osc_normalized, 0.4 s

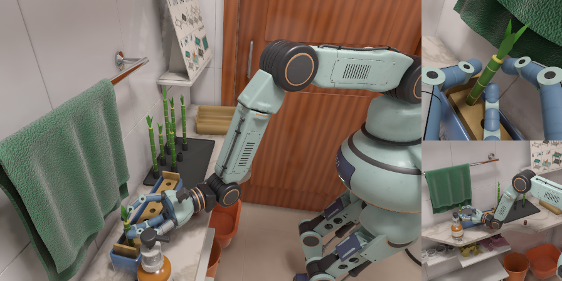R 647 373 116, 79 61 -1, 61 -79 -2, 27, tips 0 -22 147, 19 11 146, -19 11 147. Base. Camera 420 768 594, 10 -85 -51, -99 -12 1

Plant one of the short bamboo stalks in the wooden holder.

[-0.127, -0.131, 0.024, 0.000, 0.001, -0.028, 0.62, 0.000, 0.000, 0.000, 0.000, 0.000, 0.000, 0.000, 0.000, 0.000, 0.000, 0.000, 0.000]
